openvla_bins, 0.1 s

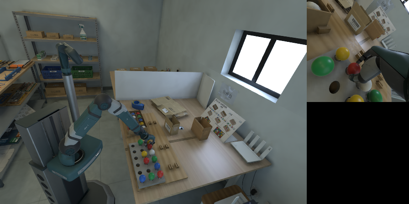R -30 361 1226, -6 89 46, 86 -19 48, 25, tips 15 18 124, 15 73 125, 6 43 73. Base. Camera 1761, 10 -86 -51

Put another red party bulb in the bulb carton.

128 128 128 128 128 128 26 128 128 128 128 128 128 128 128 128 128 128 128
